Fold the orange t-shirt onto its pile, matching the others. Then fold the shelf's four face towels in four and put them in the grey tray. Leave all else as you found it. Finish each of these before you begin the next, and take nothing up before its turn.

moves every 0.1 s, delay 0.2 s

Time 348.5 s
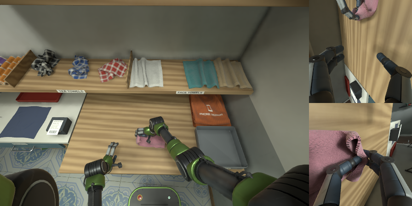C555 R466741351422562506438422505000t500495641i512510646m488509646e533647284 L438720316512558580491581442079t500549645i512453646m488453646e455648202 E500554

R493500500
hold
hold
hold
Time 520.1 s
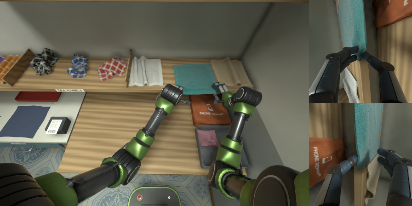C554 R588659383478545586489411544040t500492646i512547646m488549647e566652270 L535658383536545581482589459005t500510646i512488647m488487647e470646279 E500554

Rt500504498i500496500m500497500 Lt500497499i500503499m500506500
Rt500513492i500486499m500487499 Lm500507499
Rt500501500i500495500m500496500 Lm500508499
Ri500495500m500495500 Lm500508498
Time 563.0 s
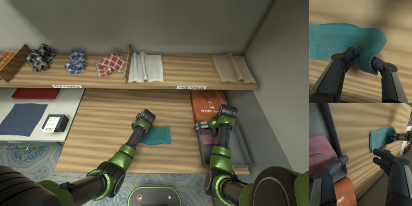C555 R571707344437578500422437501059t500461646i512537646m488537646e563653263 L480726347513599502401513501000t500514644i512497646m488497647e456651268 E500554

L514487499502499504500
L515489499502500505500
L517491499501500505500
L518492499501500505500
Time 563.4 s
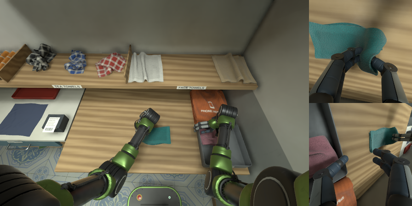C555 R571707344437578500422437501059t500461646i512537646m488537646e563653263 L485722347509600504400509501000t500514644i512497646m488497647e458651268 E500554

L519493499501500504500
L520494499501500504500
L520496498501500504500
L520498498501499504500
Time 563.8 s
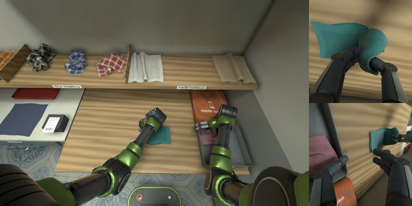C555 R571707344437578500422437501059t500461646i512537646m488537646e562653263 L491720347504600505400504501000t500514644i512497646m488497647e462650271 E500554

L520500499501500504500
L519502499501500504500
L519503499501500504500
L519505498502500503500
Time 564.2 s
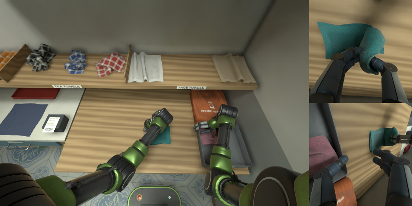C555 R571707344437578500422437501059t500461646i512537646m488537646e562653263 L497720347499600506400499501000t500514644i512497646m488497647e466648273 E500554

L519506498502500503500
L518508498502500503500
L517508499501499503500
L516509499501499503500
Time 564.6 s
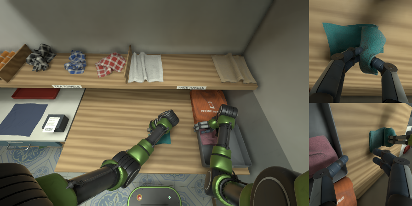C555 R571709345437578500422437500059t500461646i512537646m488537646e562655264 L502724348495600508400495500000t500514644i512497646m488497647e471647277 E500554

L515508499501500503500
L512508499502500503500
L509506499
L507505499
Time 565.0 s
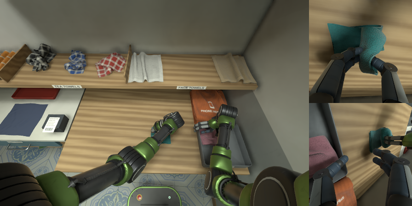C555 R571709345437578500422437500059t500461646i512537646m488537646e562655264 L507727348491599509400491500000t500514644i512497646m488497647e477643281 E500554

hold
hold
hold
hold
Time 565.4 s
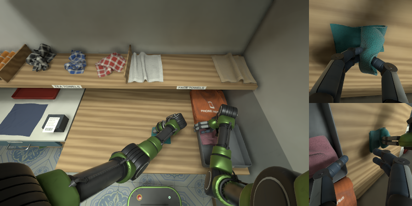C555 R570709345437578500422437500059t500461646i512537646m488537646e562655264 L509728348490599510400490499000t500514644i512498646m488497647e479642282 E500554

hold
L500500499
L501500499500500501500
L503501498
L505502498
L506503498
L506503499
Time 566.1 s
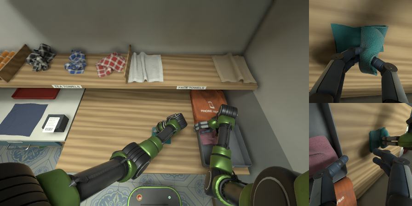C555 R571709345437578500422437500059t500461646i512537646m488537646e562655264 L510729348490599510401490499000t500514644i512498646m488497647e480640283 E500554

L505502499
L504502498
hold
hold
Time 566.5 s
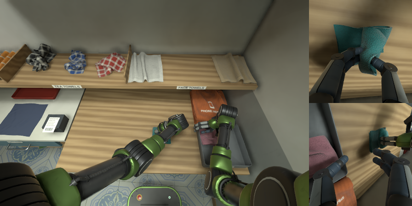C555 R570709345437578500422437500059t500461646i512537646m488537646e562655264 L512730348490599510401490499000t500514644i512498646m488497647e483638285 E500554

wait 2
L500499499t500471483i500521487m500521486
L501498499500500499500t500489494i500502496m500502495
L502498499500500497500t500510500i500479500m500480500
L502498498t500519502i500474501m500474501
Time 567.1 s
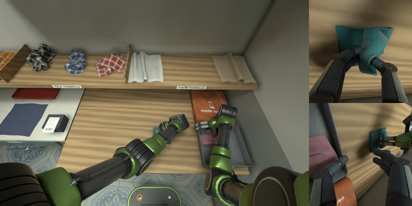C555 R570709345437578500422437500059t500461646i512537646m488537646e562655264 L513730347490599510401490499000t500514644i512497646m488497646e483638285 E500554

L502499499500500496500t500523503i500471501m500472501
L503499499501500496500t500514501i500483500m500483500
L503498499501500496500t500505500i500493500m500494500
L503498499500500496500t500499500
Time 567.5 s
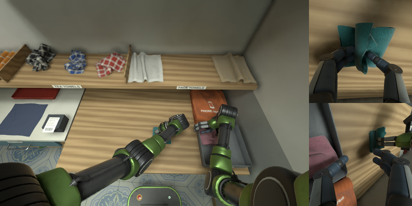C555 R570709345437578500422437500059t500461646i512537646m488537646e562655264 L514730347493599510400493499044t500532646i512471647m488471647e482639284 E500554

L503497498500501496500t500499500i500501500m500501500
L504496499500501495500t500499500i500501500
L504496499500501495500
L505495499500501495500
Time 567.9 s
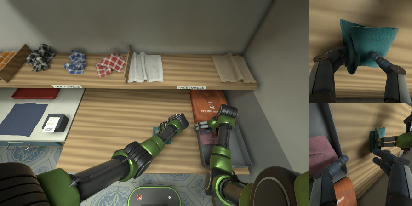C555 R570709345437578500422437500059t500461646i512537646m488537646e562655264 L515729347497599510400497500049t500533646i512467646m488468647e480641283 E500554

L506495499500500495500
L506494499500500496500
L504495499500500497500
hold
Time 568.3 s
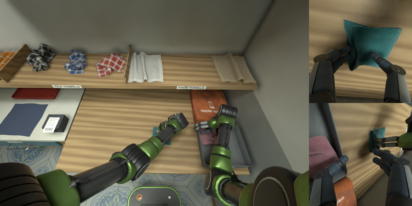C555 R570709345437578500422437500059t500461646i512537646m488537646e562655264 L518728347503599510400503500048t500533646i512468646m488468647e479642281 E500554

hold
hold
hold
R498499499t500495500i500505500m500505500 L496496499500500498500t500508500i500492500m500492500
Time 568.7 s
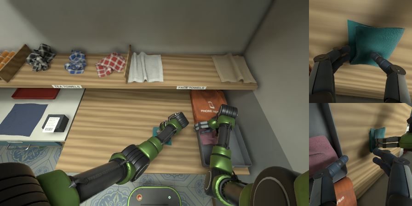C555 R570709345437578500422437500059t500461646i512537646m488537646e562655264 L518727347505599510400505500048t500533646i512468646m488468647e478642281 E500554

R498498499 L492491499499500497500t500516500i500485500m500484500
R496498499 L485485499498500495500
R494498499 L479480499497500493500t500509500
R491498499501501499500 L471478499497499491500i500496500
R488498500501501497500 L465476498497496489500m500499500
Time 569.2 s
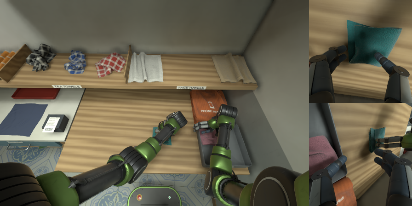C555 R570709345437578500422437500068t500457646i512541646m488542646e561655264 L516724347508599509400508500075t500547646i512455647m488454647e473646278 E500554

R483500500500500495500 L459478498498493487500
R479501501500500494500 L454479497498489486500
R475503501500500494500 L451482497499487486500
R472505502500500493500 L451483497499486486500
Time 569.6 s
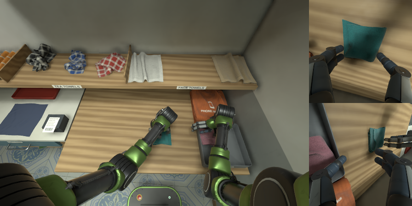C555 R566709345440580500420440501068t500457646i512542646m488542646e560656262 L505717347520598506402520495079t500548646i512453647m488452647e462651272 E500554

R471506502500500493500 L453484498499486487500
R470507501500500492500 L456485498500485487500
R471508501500500492500 L459485498502483488500
R471509501500500491500 L461485497504481488500
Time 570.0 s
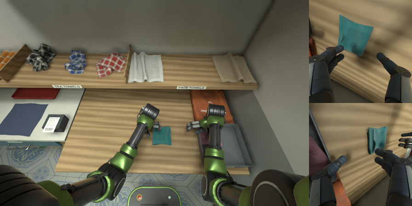C555 R559709345446584500416446501068t500457646i512542646m488542646e558654260 L492710346534594509408535481079t500548646i512453647m488452647e453653264 E500554

R470510501500500490500 L464485497505480489500
R469512501500500490500 L465485497506480489500
R469513501500500490500 L468485498506480489500
R469514502501500490500 L470486498506480489500
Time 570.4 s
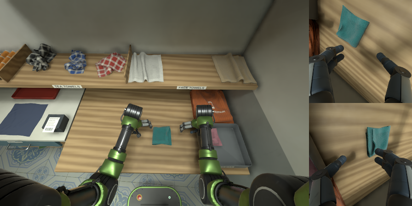C555 R551712345453588500412453501068t500457646i512542646m488542646e556654259 L481706345542589519418546466079t500548646i512453647m488452647e449654258 E500554

R470514502501500490500 L472486498506479489500
R471514501500500490500 L475486498507479490500
R473514500500500490500 L477486498508479491500
R474514500500500491500 L480486498508480492500
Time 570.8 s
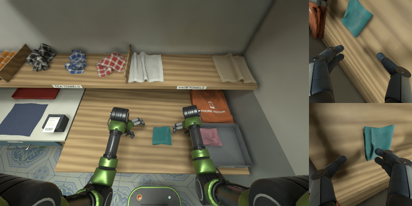C555 R542716346464593501407464501068t500457646i512542646m488542646e553654260 L471701345547581534433558453079t500548646i512453647m488452647e446656249 E500554

R475513500500500492500 L481486499509479492500
R476513501500500493500 L483485501510479493500
R477513500500500493500 L485485503510479493500
R477513500500500493500 L487485504510480494500
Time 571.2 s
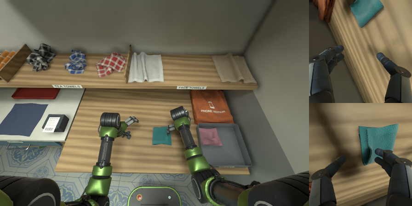C555 R532721347475597500403475501068t500457646i512542646m488542646e550653264 L464696346544572554454569445079t500548646i512453647m488452647e445656239 E500554

R480511500500500493500 L489487504509481494500
R483510500500500494500 L491489504508484495500
R488507500 L494491503506487496500
R491506499500500497500 L496493502505490497500
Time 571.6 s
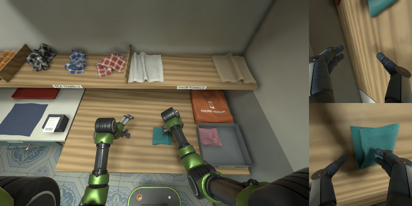C555 R526726347483598500402483501068t500457646i512542646m488542646e546652268 L459692348535563570471578444079t500548646i512453647m488452647e445655233 E500554

L498495501
hold
hold
hold
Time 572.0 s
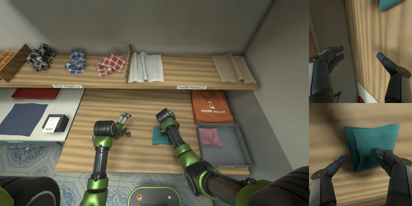C555 R523728347486599500401486501068t500457646i512542646m488542646e545651269 L458689349529558576480581445079t500548646i512453647m488452647e445655230 E500554

hold
hold
L501499499
hold
L502499499
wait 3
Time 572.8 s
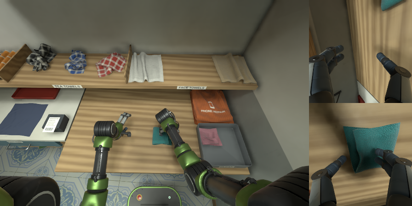C555 R523728347486599500401486501068t500457646i512542646m488542646e545651269 L458689349529558576480581446079t500548646i512453647m488452647e445655230 E500554

R501503499
R501506499501499500500
R501509499
R501510499
R501510499
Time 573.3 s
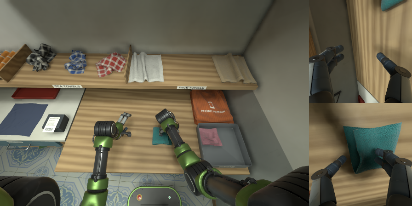C555 R523729347486599500401486501068t500457646i512542646m488542646e545651269 L458689349529558576480581446079t500548646i512453647m488452647e445655230 E500554

R500508499500500500500
R500507499
R500506499
R500505499
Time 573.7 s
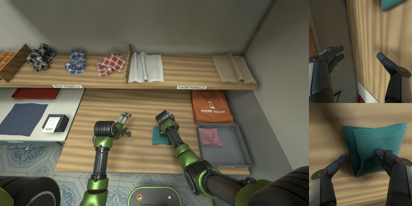C555 R523732347486599501401486500068t500457646i512542646m488542646e544651269 L458689349529558576480581446079t500548646i512453647m488452647e445655230 E500554

R501504499
hold
hold
R500500499
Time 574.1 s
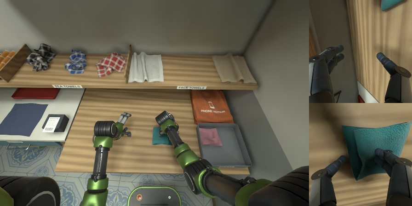C555 R523734347486599500401486500068t500457646i512542646m488542646e544651270 L458689349529558576480581446079t500548646i512453647m488452647e445655230 E500554

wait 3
R500501499i500501501
R500502499
hold
hold
R500501499m500501501
